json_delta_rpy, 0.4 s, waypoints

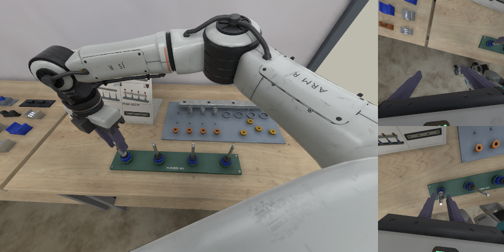R 445 112 100, 0 0 -100, -67 -74 0, 36. L 392 442 257, 0 0 -100, 0 -100 0, 128. Base. Head -20 50. Camera 143 -26 478, 60 -22 -77, -34 -94 0

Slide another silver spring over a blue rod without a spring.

{"right": {"position": {"x": 12.0, "y": -25.9, "z": 77.3}, "rotation": {"roll": -0.1, "pitch": 0.0, "yaw": 0.0}}, "left": {"position": {"x": -0.4, "y": 0.0, "z": 0.1}}, "head": {"pan": 0.1, "tilt": 0.0}}
